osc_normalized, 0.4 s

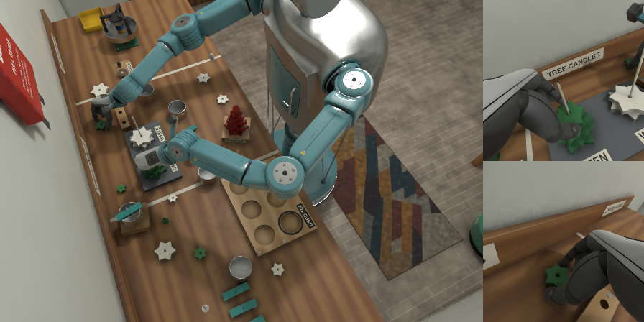R 770 -206 16, 41 20 -89, 43 -90 0, 29, tips 15 16 124, 15 77 125, 6 43 74. L 656 63 84, -1 -45 -89, -100 1 0, 21, tips 15 -22 124, 16 -71 125, 6 -45 63. Base. Camera 617 660 1017, -21 -44 -87, -90 43 0

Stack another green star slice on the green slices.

[0.000, 0.000, 0.000, 0.000, 0.000, 0.000, 0.58, 0.000, 0.042, 0.002, 0.001, -0.044, 0.000, 0.000, 0.000, 0.000, 0.000, 0.000, 0.000, 0.000, 0.000, 0.000, 0.52, -0.005, 0.066, 0.011, -0.005, -0.067, 0.010, 0.000, 0.000, 0.000, 0.000, 0.000, 0.000]
